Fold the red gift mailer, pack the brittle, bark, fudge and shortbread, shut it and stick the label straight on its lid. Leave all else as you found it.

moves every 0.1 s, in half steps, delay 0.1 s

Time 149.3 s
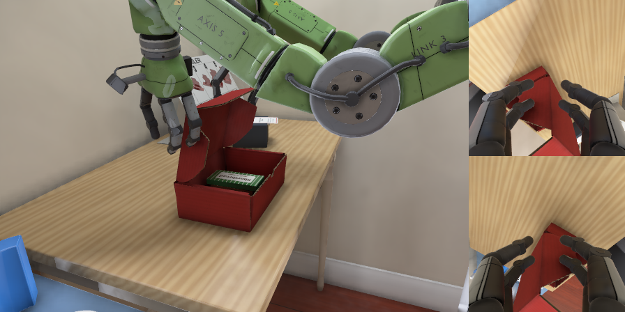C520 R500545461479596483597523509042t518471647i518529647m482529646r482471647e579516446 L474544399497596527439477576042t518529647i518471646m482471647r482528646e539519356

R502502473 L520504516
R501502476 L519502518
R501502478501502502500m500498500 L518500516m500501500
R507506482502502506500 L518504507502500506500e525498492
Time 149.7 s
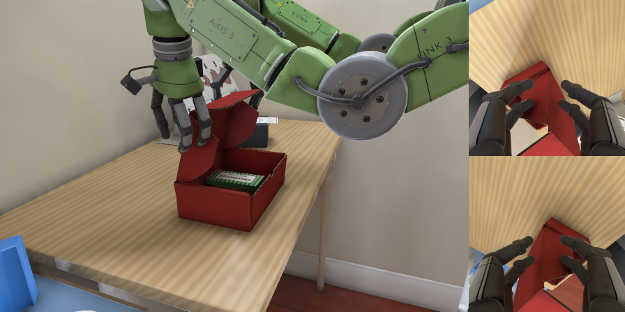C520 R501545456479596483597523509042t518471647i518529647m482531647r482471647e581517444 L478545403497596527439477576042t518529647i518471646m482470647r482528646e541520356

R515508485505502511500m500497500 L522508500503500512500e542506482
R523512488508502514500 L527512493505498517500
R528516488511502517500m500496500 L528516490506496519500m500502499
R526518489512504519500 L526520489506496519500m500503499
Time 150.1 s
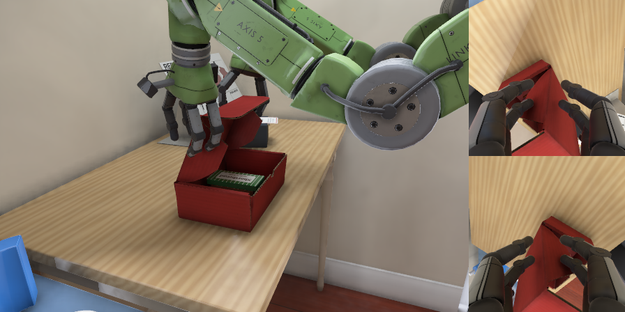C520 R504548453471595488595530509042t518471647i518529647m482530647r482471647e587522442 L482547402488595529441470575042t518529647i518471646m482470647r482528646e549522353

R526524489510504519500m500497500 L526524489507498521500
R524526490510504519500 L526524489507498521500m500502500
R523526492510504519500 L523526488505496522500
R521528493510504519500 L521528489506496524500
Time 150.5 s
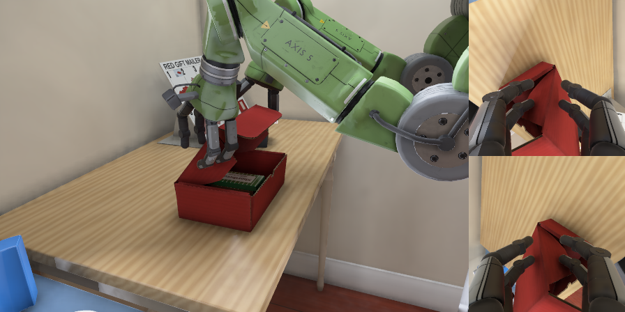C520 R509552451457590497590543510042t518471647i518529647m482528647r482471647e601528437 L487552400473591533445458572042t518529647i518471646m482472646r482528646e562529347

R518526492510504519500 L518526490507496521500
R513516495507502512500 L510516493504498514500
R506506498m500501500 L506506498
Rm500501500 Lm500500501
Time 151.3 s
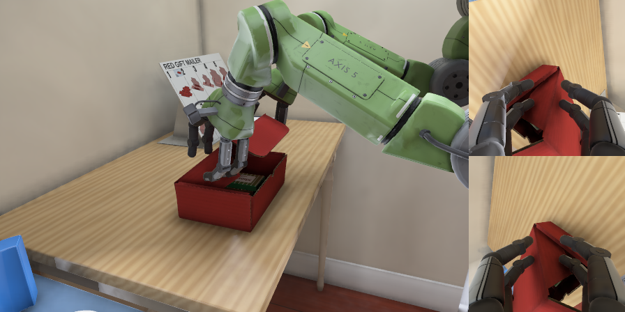C520 R511557450448585503585552511042t518471647i518529647m482528647r482470647e615530435 L489557398462586535449449569042t518529647i518471646m482471647r482529646e574532340

hold
R513490499498504501500
R539466501493512499500m500501500 Lm500500499
R564444497490522498500
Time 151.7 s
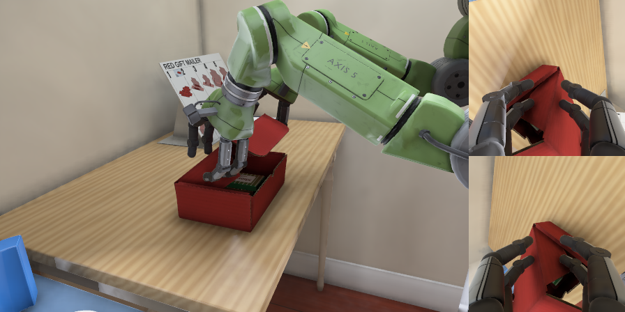C520 R513555450448585504585552508042t518471647i518529647m482529647r482470647e616530435 L489557398462586535449449569042t518529647i518471646m482471647r482529646e574532340

R574430486490532498500
R562434467493538499500
R527456441496536500500e503496542 Le500498500
R492478421496534500500
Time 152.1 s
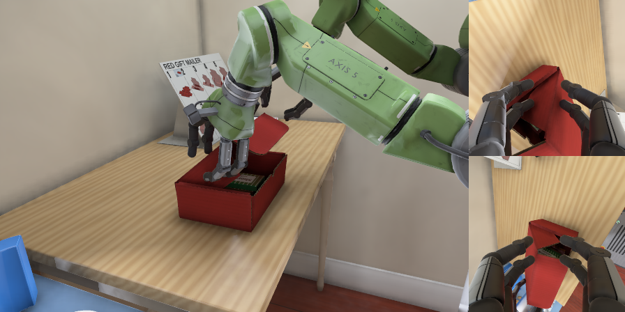C520 R527542445450586510585551485042t518471647i518529647m482529647r482471647e625525435 L489556398461585535449449569042t518529647i518471646m482471646r482530647e574532340

R470494413498530501500
R460506421501524502500 Lr500498500
R464522450500514500500 L500500500
R474530479498506501500
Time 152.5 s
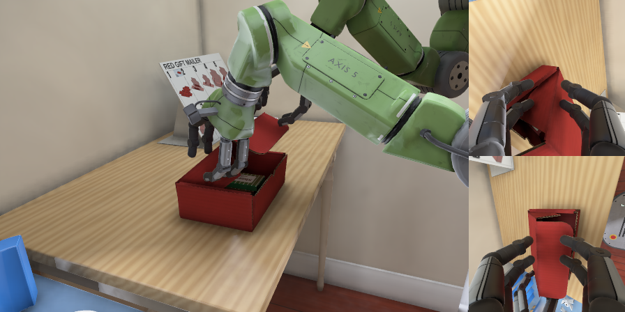C520 R521542429452585520579552468042t518471647i518529647m482529647r482471647e613527442 L489557398462586535449449569042t518529647i518471646m482470646r482530647e574532339

R483526496498502501500 Lr500498500
R489522505 Lm500501501
R488520507 Lr500497500
R488520507
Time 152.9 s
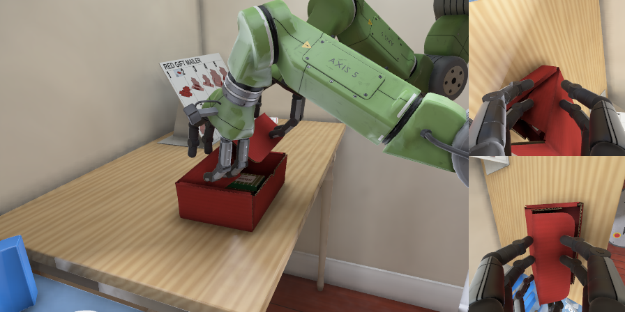C520 R517547428453586520579552466042t518471647i518529647m482529647r482471647e610529441 L489557398462586535449449569042t518529647i518471646m482470647r482530647e574532339

R489518505m500499500 Lm500502500
R491514504
R495508504 Lm500503500
R499504503t500500499
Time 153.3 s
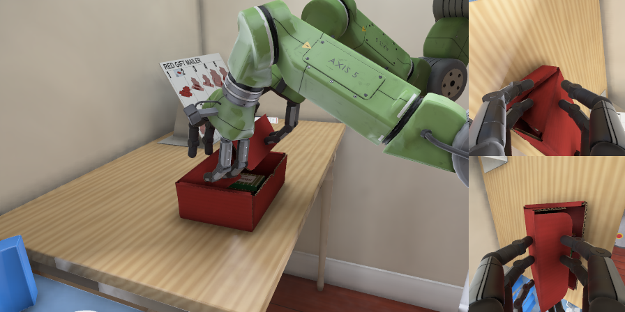C520 R514551429453586520579551466043t518471647i518529647m482529646r482471647e609530441 L489557398462586535449449569042t518529647i518471646m482469647r482528647e574532339

Lm500504499
Lm500505499r500500499
Rt500501500 Lr500501500
Lm500505499
Lm500504498r500501500
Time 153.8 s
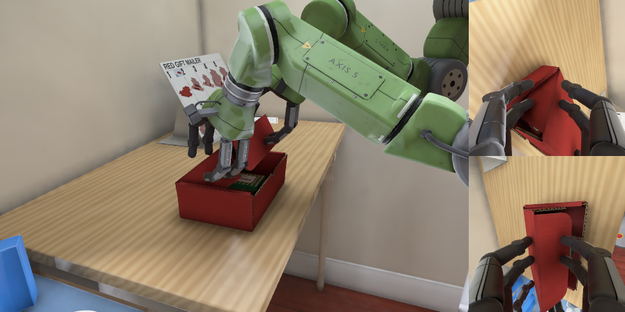C520 R514551429453586520579552466043t518470646i518529647m482529646r482470647e609530441 L489557398462586535449449569042t518529647i518471646m482470647r482528647e574532339

Rr500501499 L477492492500490489500t500505500i500494500m500498499r500506500
Ri500499499 L439482478496474471500t500511500i500488500m500491499r500512500
L406482488489464459500t500516500i500483500m500482499r500516500
Rt500502500 L392490517481462456500t500518500i500481500m500479500r500519500
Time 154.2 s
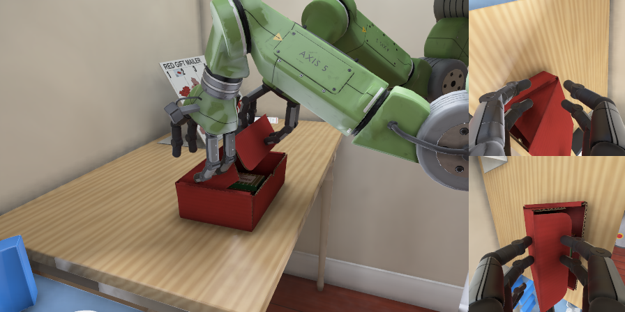C520 R515551429452586520579552466043t518470647i518529646m482529646r482470646e609530441 L481555395470591529435458563056t518536647i518464646m482466646r482536647e566531345

Rr500502500 L404498556479464461500t500514500i500485500m500483500r500515500
Ri500500501m500499501 L435508593481470471500
L464516620482476479500m500496500
L477520629483480485500
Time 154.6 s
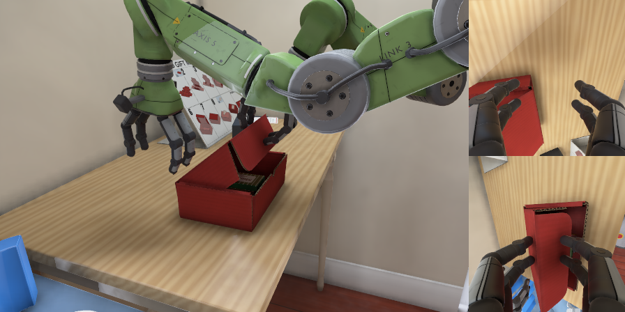C520 R514551429453586520579552466042t518471647i518529646m482530647r482471646e609530441 L463556409491599511413487548089t519552647i518448647m482447646r482552647e534520363

L488524625486484488500
L501534610490488491500
R504506498502500504500m500498499 L514542590494492496500
R511518495505498513500 L525548570
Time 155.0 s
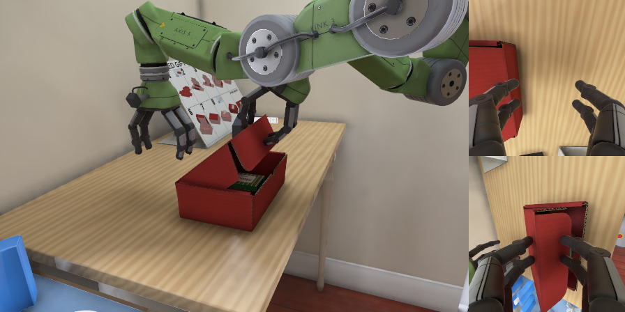C520 R514551429452586520579552466042t518471647i518529647m482529647r482471646e609530441 L461562434501600499408501539090t519553647i518447647m482447646r482553647e520508382

R519530494509498520500 L535546546
R521536493511500526500 L537532521
R518536492512500528500r500501501 L528518505
R515536494512500529500m500499500 L515508500
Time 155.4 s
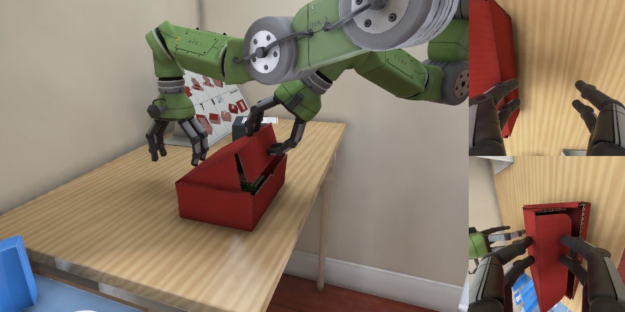C520 R517557428440576525570565471042t518471647i518529647m482529647r482471646e618532446 L468570442500600499408500538090t519553647i518447647m482447646r482553647e521508388

R511530495510500524500
R505516496t501502500r500502500
hold
Rr500502499
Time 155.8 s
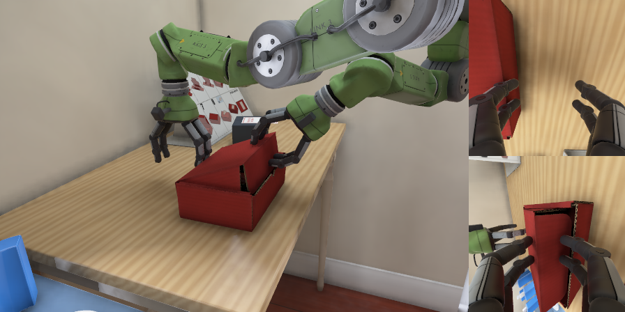C520 R519561428431566529561575475042t519471647i518529647m482529647r482471647e623532454 L469571443500600499408500538090t519553647i518447647m482447646r482553647e523510388

Ri500500499
R502500499501500502500
Rt500501499m500499500
L499498498
Rt499501499
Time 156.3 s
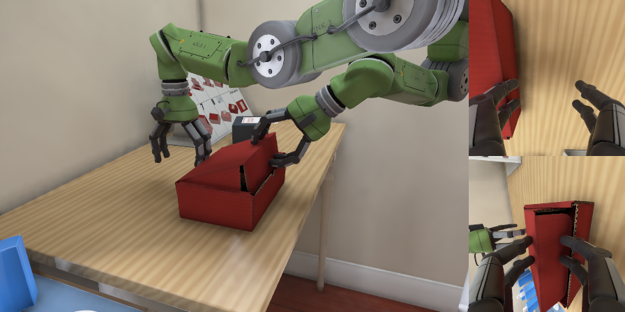C520 R519561428430565529560576475042t519471647i518529646m482529647r482471647e624532454 L469571443500600499408500538090t519553647i518447647m482447646r482553647e523510388

Ri500500501m500499500
R499500498500500500500m500499500r500502499 L501500497
Rm500499500
R502500499498500496500t500501500m500499500
R504504498488500471500m500499500
R507508497476500438500m500500499
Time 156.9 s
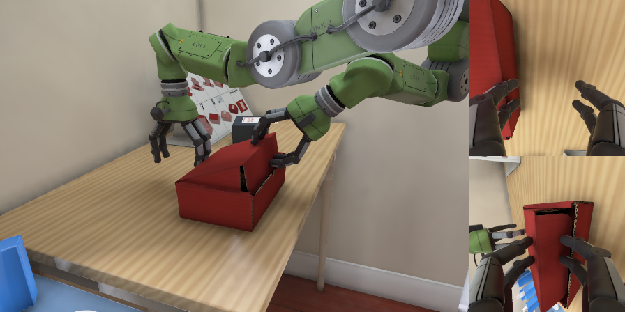C520 R519561428431566529561575474042t518471646i518529647m482529647r482471646e624532454 L468571442500600499408500538090t519553647i518447647m482447646r482553647e522510388

R508508494471500426500i500499499m500500499
R509508492470500428500m500501500
R508508492474500439500r500502500
R507510495480500454500
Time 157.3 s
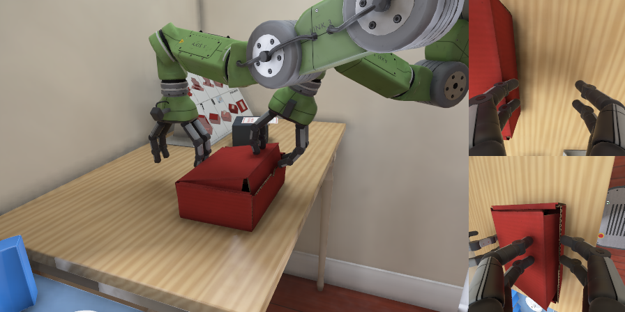C520 R521564427470595513587533464041t518471646i518528646m482529646r482470646e609531440 L468571442500600499408500538090t519553647i518447647m482447646r482553647e522510388

R506514498488500472500t500499500
R506514498496500491500
R507516491513500525500m500499500 L502500499
R505516485528500560500 L500504500
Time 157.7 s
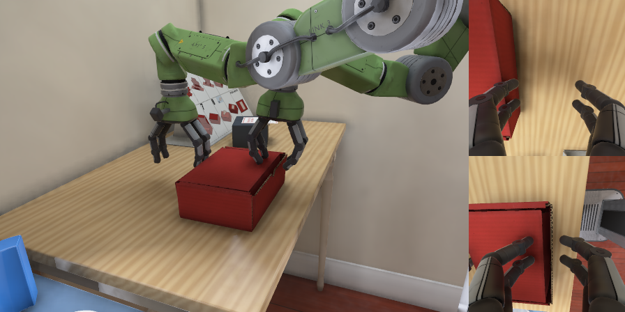C520 R523567426492600503592509462041t518471646i518528646m482530646r482471646e600529437 L468571442500600499408500538090t519553647i518447647m482447646r482553647e523510388

R499508487523500560500 L504504498
R488498497509500531500r500501501 L507500497
R480498504r500499500 L511500495
R477498508 L514500492
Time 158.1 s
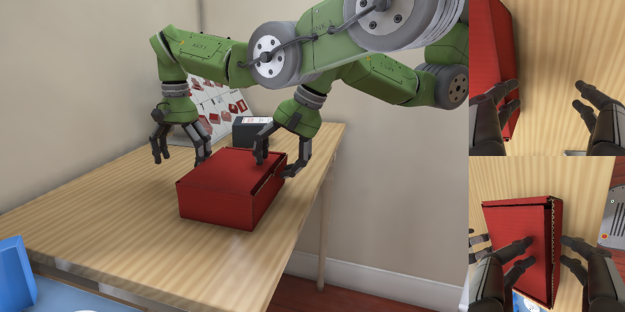C520 R522569424461590517584543465042t518471646i518528646m482529646r482473646e614533443 L469571442500600499408500538090t519553647i518447647m482447646r482553647e523510387

R481498506e493500494 L518502490m500499500e513518490
R486500504r500499500e494496496 L518502490
R492500501i500497500m500497500e497498497 Li500496500m500497500
Rm500496500e497500499 Li500493500m500494500
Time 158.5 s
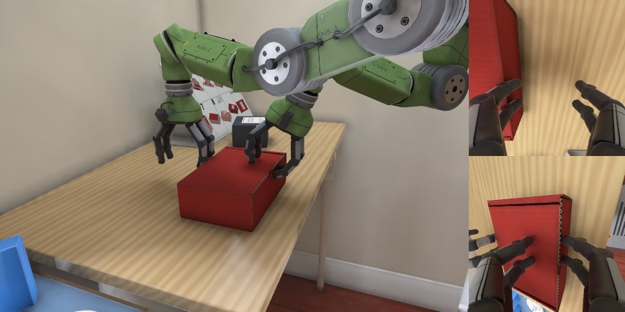C520 R518569426460590517583543465045t518471646i518532646m482532647r482472646e612533442 L471571441500600500408500538086t519553647i518451647m482450647r482553647e525512386

Ri500495501m500495500 Li500491499m500492499
R494500500502500504500i500494501m500494500 Li500490499m500491500
Ri500493501 Li500489499m500490499
Ri500496500m500496500 Lt500498500i500493499m500494499
R503500497t500504501i500499500m500499500r500504501 L497504499t500492499i500503499m500504499r500495499
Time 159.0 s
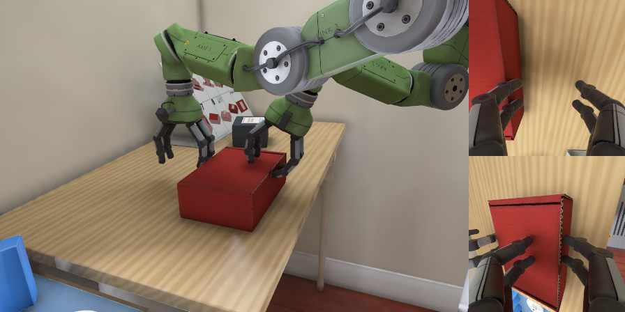C520 R518569426460590517583543465046t518471646i518533647m482533647r482472646e612533442 L471571441500600499408500538085t519553647i518452647m482452647r482553647e525512386

R517500493t500504500r500504500 L483502505t500487499i500510499m500510499r500489499
R516470496t500505500r500504500 L474472506500498500500t500488500m500511500r500488500
R503424507t500505499i500490498m500490498r500508498 L476422504501494502500t500492500i500512500m500512500r500487500
R471420534503498507500t500514495i500475493m500475493r500521493 L489410485501476502500t500495500i500512500m500512500r500488500
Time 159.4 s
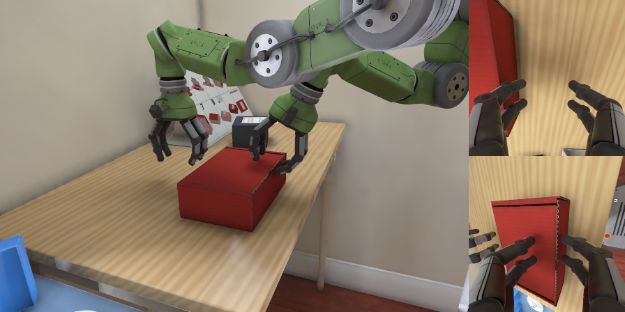C520 R520566425459590517583544465041t518475647i518532647m482532647r482475647e613532443 L468569442501600499407501538067t518542646i518459646m482459647r482544646e522510388

R435452562507496517500t500500501i500495500m500495500r500500501 L506438458503450501500t500491500i500512500m500512500r500488500
R411478581510494524500t500501500i500497500m500497500r500502500 L516470441502436499500t500489500i500512500m500512500r500488500
R404486586510496528500t500492502i500508503m500508503r500489503 L519484438500432500500t500488500i500512500m500512500r500488500
R403488589510496528500 L517490438500430500500t500488500i500510500m500507500r500488500
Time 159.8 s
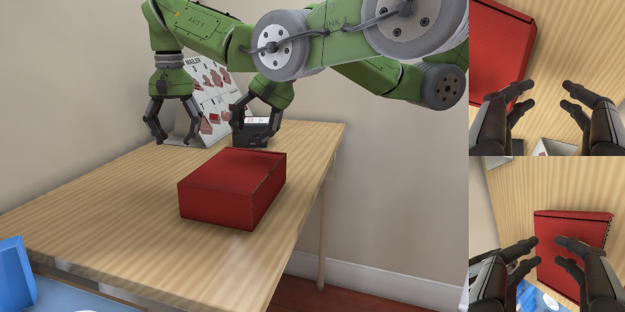C520 R505555440448583519578555470025t518480646i518521646m482521645r482482645e608532439 L469555434499600501400499501040t518530647i518474647m482474647r482529646e524507383

R406488590512496528500t500497501r500494501 L519492438502430499500t500490500i500505500m500505500r500494500
R405488588512496529500e478508499 L521492437501432497500t500495500i500503500m500504500r500496500e528508458
R405488588511496530500e454508504 L521490437499432498500i500503500
R430488566508498523500e461508506 L521490437500430500500t500495498i500510497m500510497r500491498
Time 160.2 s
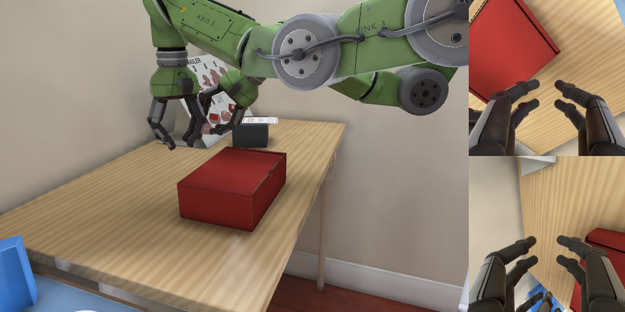C520 R483552459432570523566572477032t518476647i518524646m482524646r482476646e599534438 L472553421498600502412499452023t518520647i518481647m482480647r482521646e531508373

R471492530e484506503 L519492438500430500500t500498500i500501500m500501500r500498500
R495496504e498502501 L521490437499430498500t500496499i500505498m500506498r500495499
L521492437499432498500t500501501i500496501m500496501r500502501
L515494454500450500500
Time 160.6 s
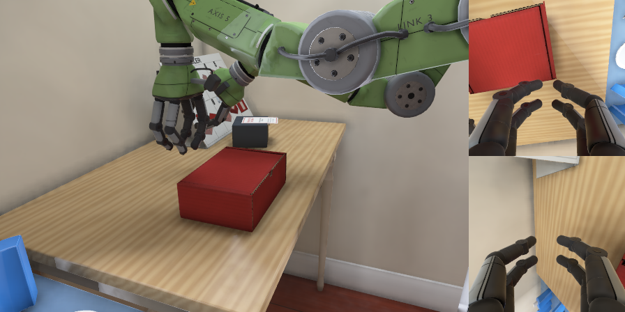C520 R476551466427564524561577479032t518476647i518524646m482524646r482476646e594535439 L476551408497600501447500415015t518516646i518486645m482486645r482516646e538508364

L508498479500476500500
hold
hold
hold
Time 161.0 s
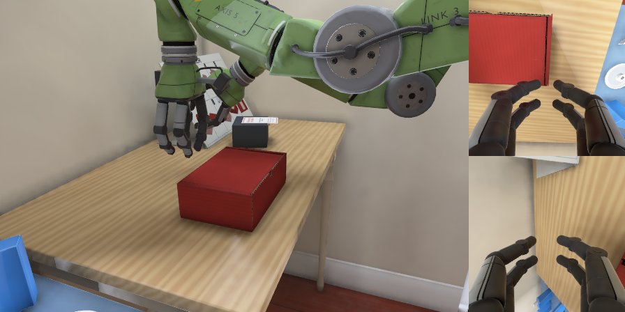C520 R476551465427564524561577479032t518476647i518524646m482524646r482476646e594535439 L477550404497600501462500407019t518518646i518483646m482482646r482518646e541507361

hold
hold
L504498498
hold
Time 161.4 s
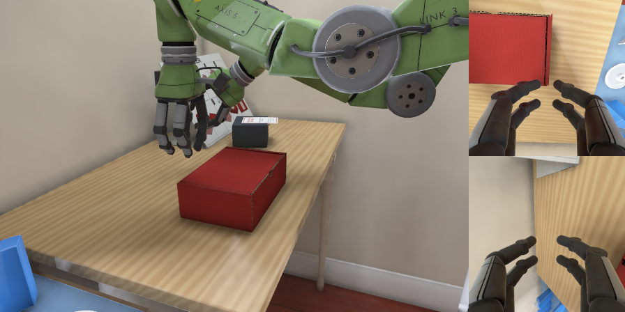C520 R476551465427564524561577479032t518476647i518524646m482524646r482476646e594535439 L478551404497600501462500407019t518518646i518483646m482482646r482518646e541507361

hold
hold
B498497500
B495490500
B490480500
